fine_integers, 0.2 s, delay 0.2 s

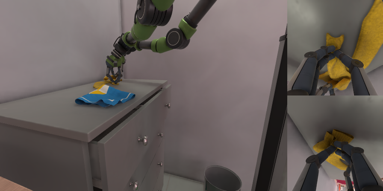R 749 -252 225, 8 34 -94, -98 -15 -13, 0, tips 0 -7 147, 12 5 147, -12 5 147. L 665 -143 201, 9 -5 -99, 76 65 4, 0, tips 0 5 146, 12 -8 146, -12 -6 148. Base. Camera 90 542 328, 47 -85 -24, -88 -48 -2
74887,-25210,22487,-21621,18060,2315,0,0,-663,14660,1152,548,14683,-1151,546,14704,66521,-14256,20120,12628,27583,-125,0,0,468,14634,1152,-805,14618,-1151,-602,14773,0,0,0

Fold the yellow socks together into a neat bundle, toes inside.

74927,-25204,26540,-21640,17870,1361,0,0,584,14101,1151,-296,14314,-1151,-278,14312,66880,-12072,24801,13579,26158,700,0,0,-758,14025,1151,-178,14341,-1152,400,14336,1,-5,1
